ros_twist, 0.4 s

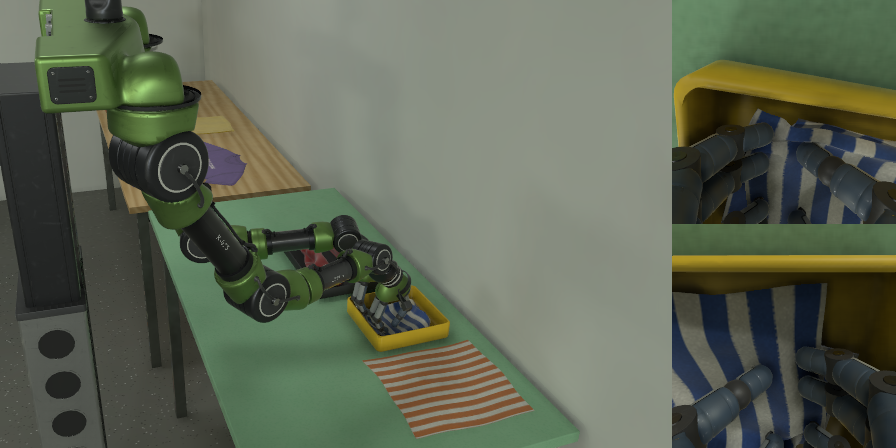R 640 52 26, 2 12 -99, -99 -13 -4, 16, tips 0 -17 144, 12 17 145, -12 17 146. L 629 125 25, 5 -12 -99, 99 13 3, 17, tips 0 18 144, 12 -16 145, -12 -17 145. Base. Camera -27 -1323 1014, 32 85 -43, 94 -34 3

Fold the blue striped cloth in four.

right_twist: {linear: {x: 0.010, y: 0.001, z: -0.002}, angular: {x: 0.00, y: 0.00, z: 0.00}}
right_gripper: {position: 0.000}
right_thumb: {thumb_x: 0.000, thumb_y: 0.022, thumb_z: -0.007}
right_index: {index_x: 0.000, index_y: -0.023, index_z: -0.007}
right_middle: {middle_x: 0.000, middle_y: -0.020, middle_z: -0.005}
left_twist: {linear: {x: 0.010, y: -0.001, z: -0.004}, angular: {x: 0.00, y: 0.00, z: 0.00}}
left_gripper: {position: 0.000}
left_thumb: {thumb_x: 0.000, thumb_y: -0.025, thumb_z: -0.006}
left_index: {index_x: 0.000, index_y: 0.021, index_z: -0.006}
left_middle: {middle_x: 0.000, middle_y: 0.020, middle_z: -0.004}
cmd_vel: {linear: {x: 0.000, y: 0.000}, angular: {z: 0.000}}
